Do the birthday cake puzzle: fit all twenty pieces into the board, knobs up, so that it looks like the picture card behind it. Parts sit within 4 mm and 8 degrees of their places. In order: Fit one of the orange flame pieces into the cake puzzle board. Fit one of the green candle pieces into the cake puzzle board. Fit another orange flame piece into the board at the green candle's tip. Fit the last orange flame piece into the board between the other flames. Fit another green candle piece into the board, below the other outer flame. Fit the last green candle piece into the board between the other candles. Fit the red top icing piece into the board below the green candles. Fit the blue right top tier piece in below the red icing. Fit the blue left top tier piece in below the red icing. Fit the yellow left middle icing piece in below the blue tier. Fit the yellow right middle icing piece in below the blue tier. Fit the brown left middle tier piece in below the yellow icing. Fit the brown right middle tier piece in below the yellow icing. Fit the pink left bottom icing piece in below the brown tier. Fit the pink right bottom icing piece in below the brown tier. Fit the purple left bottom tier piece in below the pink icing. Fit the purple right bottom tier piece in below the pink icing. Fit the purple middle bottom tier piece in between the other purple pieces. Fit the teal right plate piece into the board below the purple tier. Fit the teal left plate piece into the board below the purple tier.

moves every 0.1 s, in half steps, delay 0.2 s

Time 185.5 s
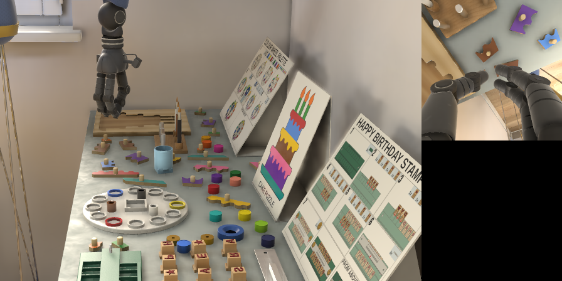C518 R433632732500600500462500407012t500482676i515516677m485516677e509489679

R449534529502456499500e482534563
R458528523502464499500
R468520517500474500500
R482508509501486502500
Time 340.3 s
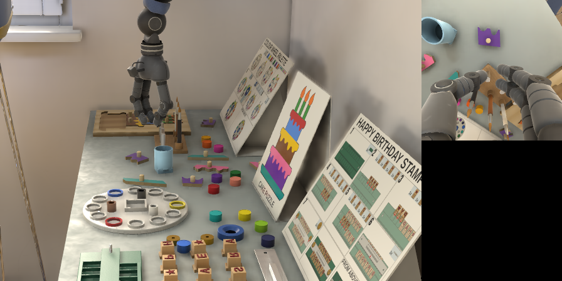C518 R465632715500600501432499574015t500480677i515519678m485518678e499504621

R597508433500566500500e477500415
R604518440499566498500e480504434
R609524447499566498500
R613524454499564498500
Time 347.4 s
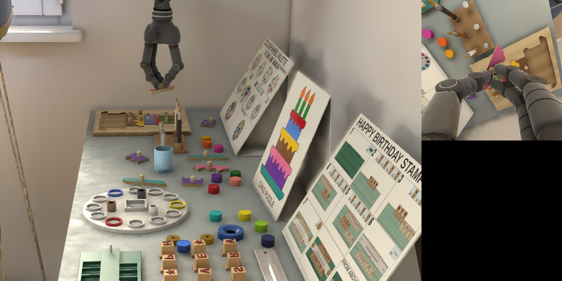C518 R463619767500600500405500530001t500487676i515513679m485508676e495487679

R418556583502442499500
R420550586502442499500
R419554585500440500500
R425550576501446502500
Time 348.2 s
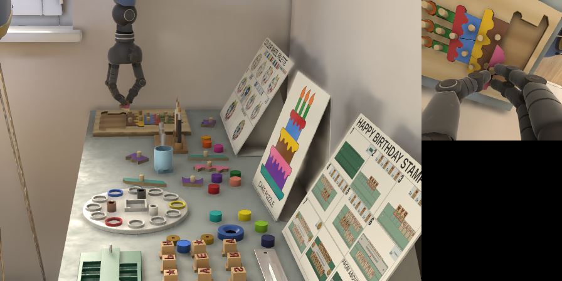C518 R434639798500600499410499457001t500487676i515513679m485508676e479503714

hold
R496498498
hold
hold
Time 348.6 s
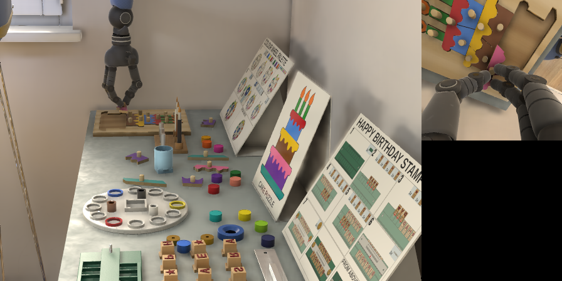C518 R432641800500600500412500452001t500487676i515513679m485508676e478508714

R498500497
hold
hold
hold
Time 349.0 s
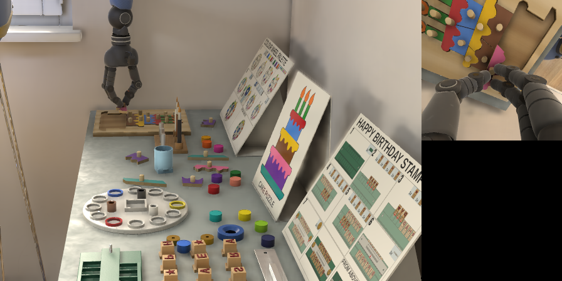C518 R432642799500600500412500453001t500487676i515513679m485508676e478508714

R497500492498506501500
R496504486496512501500
R497510488
R497512495
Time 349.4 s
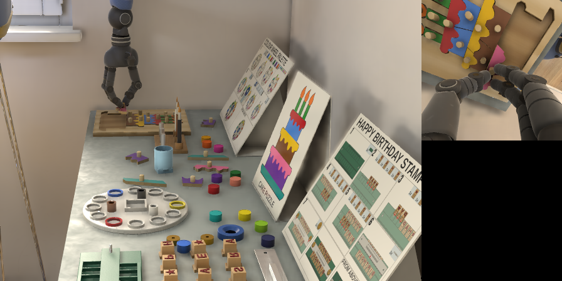C518 R432642798499600499410499456001t500487676i515513679m485508676e478509713

R499514498
R498516501
R498516501
R498512501
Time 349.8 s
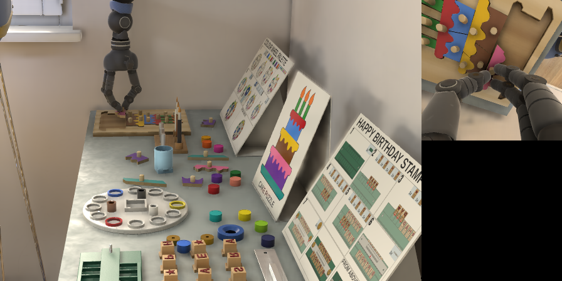C518 R432646797500600498410499457001t500487676i515513679m485508676e478512714

R499508506
R501504512
R499502510
R498502504
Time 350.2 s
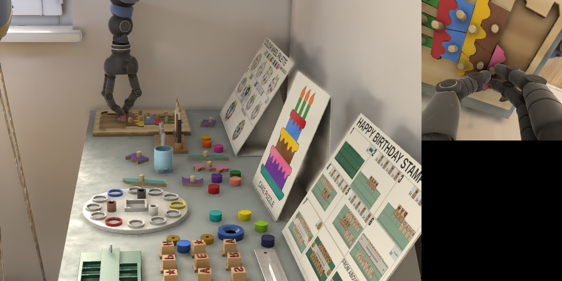C518 R432648799499600498410499457001t500487676i515513679m485508676e477514715

hold
hold
hold
Rt500502499i500497499
Rt500501500i500499500
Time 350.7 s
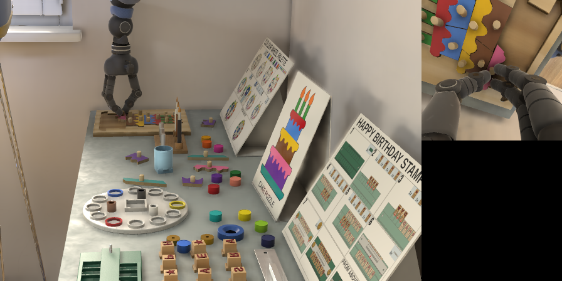C518 R432648799500600498410499457001t500487676i515513679m485508676e477514715

Rt500498500i500501500m500502500
Rt500497500i500503500m500503500
Rt500496499i500504499m500505500
Rt500495500i500506500m500506501
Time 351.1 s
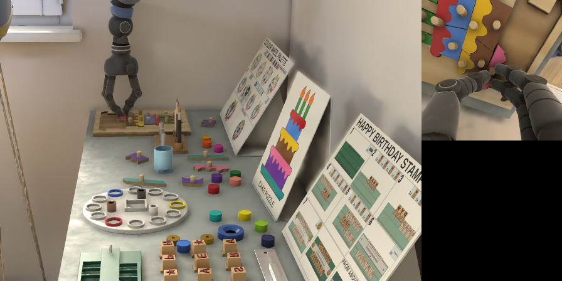C518 R432648799500600498410499457004t500485677i515515679m485509676e477514715

Ri500504499m500506501
Ri500502499m500505501
Ri500500499
Rm500502501
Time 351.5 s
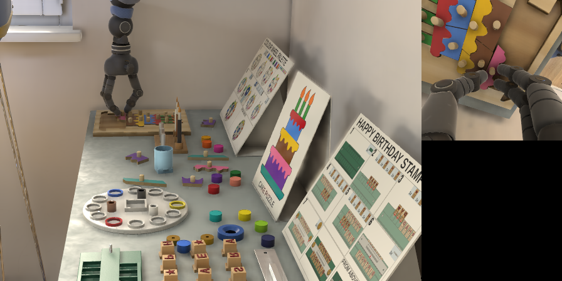C518 R432648799500600498410499457015t500480676i515519678m485516677e477514715

R499492498
R499482498
R501470490500496500500
R504462473500488500500
R515462442500474500500
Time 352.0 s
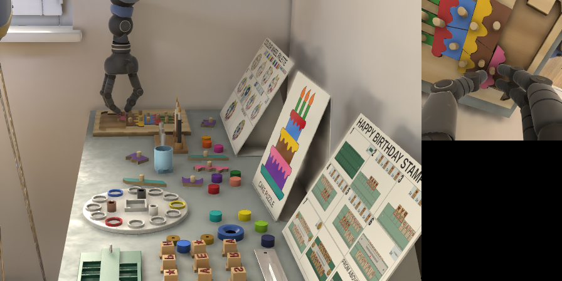C518 R432647799500600498410499457016t500480676i515519678m485518678e477513715

R525472404503458501500e548450425
R536480378503446501500
R543484369501442502500
R544484370498442501500
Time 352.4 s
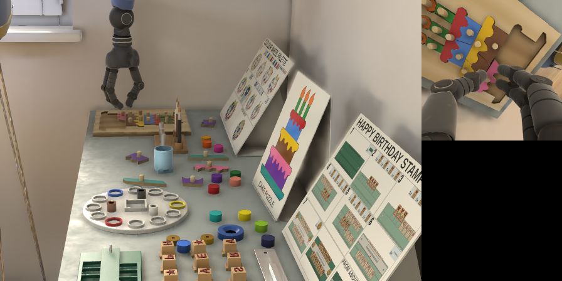C518 R436640784501600499422500438016t500480676i515519678m485518678e486502701

R546486374498442501500e543446395
R550484376498440501500
R554486378498440501500
R558486380498440501500
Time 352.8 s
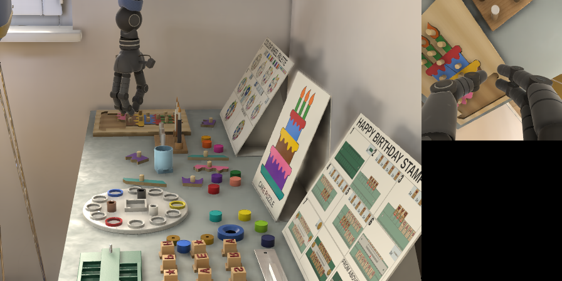C518 R446637758501600500454501411016t500480676i515519678m485518678e495491679

R561484383499440503500e520448381
R565486385498440501500e513448386
R569490387498440501500e507454387
R570494389498440501500e503460388
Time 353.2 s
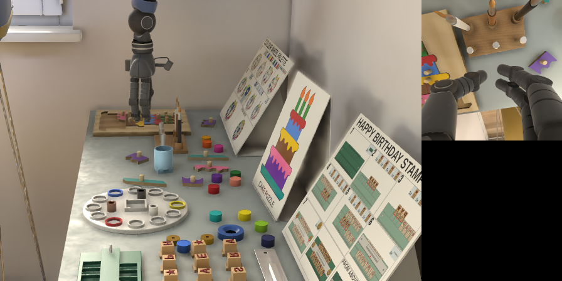C518 R457635736501600501491501400016t500480676i515519678m485518678e499483661

R576496390498440501500e498462388
R575502393498442501500e494468393
R579506395500442500500e490472401
R581514401500442500500e489482418
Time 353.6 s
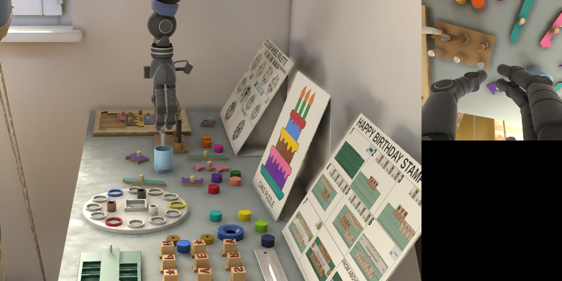C518 R474634709500600500539500408016t500480676i515519678m485518678e499472632

R581526405500444500500e490496427
R571534419498452501500e492532416
R557530438499462498500e491560407
R537520459499474498500e492556426
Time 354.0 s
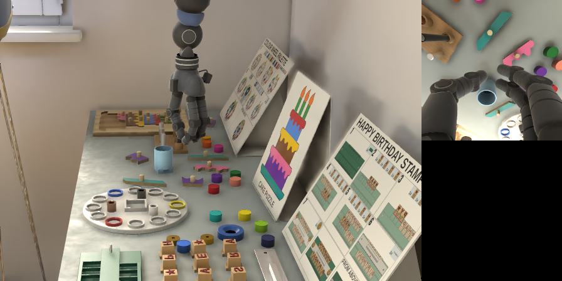C518 R489637691500600501569501427016t500480676i515519678m485518678e497469620

R517508479e495532463
hold
hold
hold
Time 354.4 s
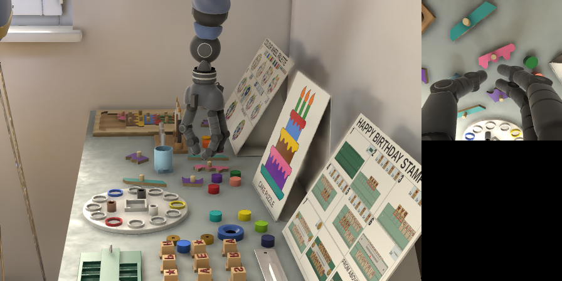C518 R499642681500600500582501442016t500480676i515519678m485518678e496478606

hold
hold
R498498501
hold
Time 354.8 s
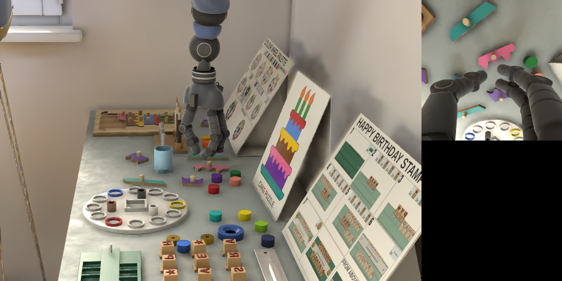C518 R498642681500600500582500442016t500480676i515519678m485518678e496478606

hold
R509508518e503532501
R520520530e504558499
R518528527e503568493
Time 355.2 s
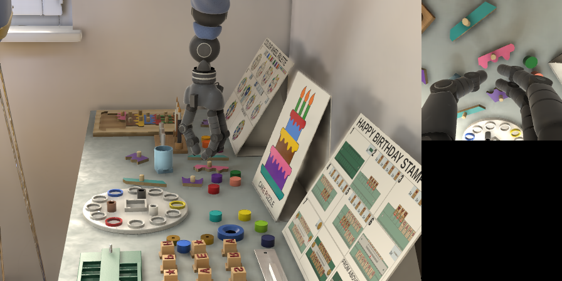C518 R499643683500600500582500442016t500480676i515519678m485518678e496480606

R509528513e499566484
R501526504
R498520501
R498508501e496530486
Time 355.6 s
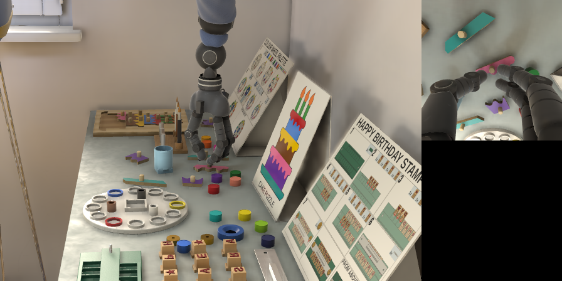C518 R502648686500600500581500442016t500480676i515519678m485518678e496489605

Re496526486
hold
hold
Rt500504500i500497500m500495500
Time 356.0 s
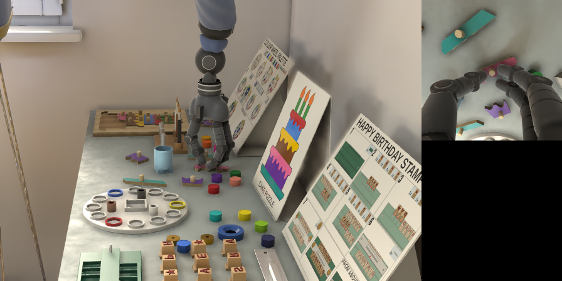C518 R502651686500600500581500442016t500480676i515519678m485518678e496495603

Rt500505500i500496500
Rt500505500i500496500m500494500
Rt500505500i500496500m500494500
Rt500505500i500496500m500494500
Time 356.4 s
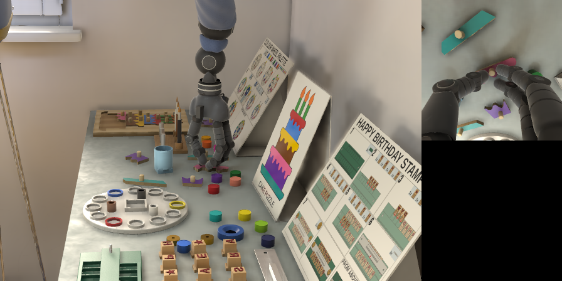C518 R502651686500600500581500442007t500485676i515516678m485513678e496495603

Rt500500501i500499500m500495500
Rt500502499i500498499m500499499
Rt500503497i500497498m500499498
Rt500503498m500500499
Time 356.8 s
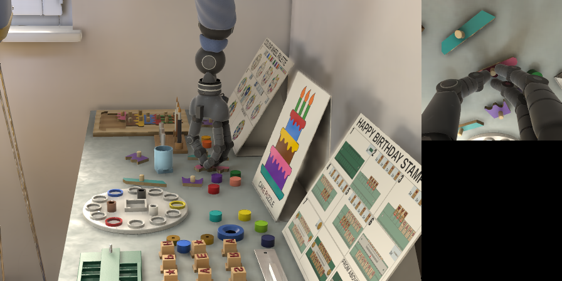C518 R502651686500600500581500442002t500487677i515515678m485508678e496495603

R497488502t500503499i500496499m500499500
R497474502
R492452506500502500500
R481438515500508500500
